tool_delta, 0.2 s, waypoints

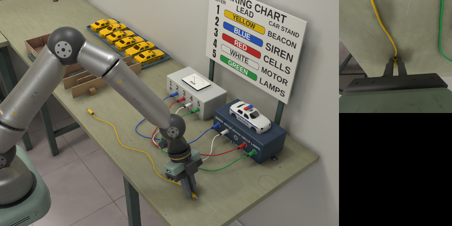R 64 903 752, 26 93 -28, 74 0 67, 12. Camera 919, 0 62 78, 100 0 0

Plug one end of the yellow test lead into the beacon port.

R498500493499500498488
